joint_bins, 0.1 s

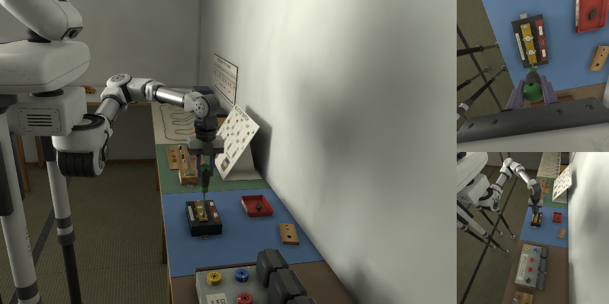R joints -85 108 77 127 68 88 -141, 589 105 230, 2 -1 -100, 99 11 1, 31. Torso joints 665. Base. Camera 491 -907 709, 16 92 -37, 99 -14 7

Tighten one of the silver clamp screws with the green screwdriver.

129 125 128 127 130 131 147 50 128 128 128 128
